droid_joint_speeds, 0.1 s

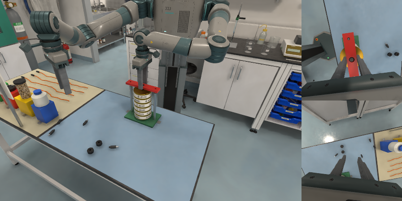R joints 69 36 -38 65 55 -115 -128, 730 -431 330, 0 0 -100, -62 -78 0, 48. L joints 75 -2 -86 97 76 -96 -9, 472 -148 232, 0 0 -100, 95 -30 0, 40. Torso joints 855. Base. Camera 1293 21 712, -81 -12 -57, -16 99 2

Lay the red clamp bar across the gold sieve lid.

[0.00, 0.00, 0.00, 0.00, 0.00, 0.00, 0.00, 0.63, -0.03, 0.00, -0.03, -0.01, -0.03, 0.02, 0.00, 1.00, 0.000, 0.000, 0.000, 0.00]
